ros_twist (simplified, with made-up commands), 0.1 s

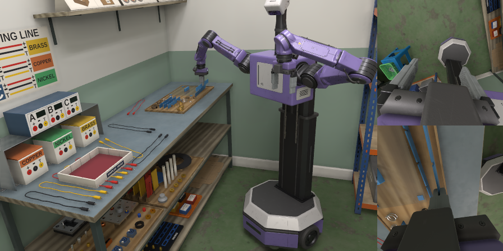R 100 -743 95, -1 0 -100, -59 81 0, 2. L 318 281 302, 0 0 -100, 0 -100 0, 94. Base. Camera 1372 1270 714, -45 -81 -37, -85 51 -8

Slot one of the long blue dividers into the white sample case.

right_twist: {linear: {x: 0.000, y: 0.000, z: 0.000}, angular: {x: 0.00, y: 0.00, z: 0.00}}
right_gripper: {position: 0.000}
left_twist: {linear: {x: 0.000, y: 0.000, z: 0.000}, angular: {x: 0.00, y: 0.00, z: 0.00}}
left_gripper: {position: 0.094}
cmd_vel: {linear: {x: 0.000, y: 0.000}, angular: {z: 0.00}}
